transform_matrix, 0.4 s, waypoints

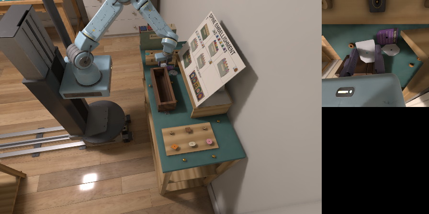R 561 41 854, -3 12 -99, 98 20 -1, 41. Base. Camera 413 -837 1670, 8 55 -83, 99 -9 4
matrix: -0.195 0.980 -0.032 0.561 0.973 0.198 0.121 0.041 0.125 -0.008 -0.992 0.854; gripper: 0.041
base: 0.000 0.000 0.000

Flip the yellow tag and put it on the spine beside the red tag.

matrix: -0.195 0.980 -0.034 0.554 0.973 0.198 0.120 0.044 0.125 -0.009 -0.992 0.878; gripper: 0.035
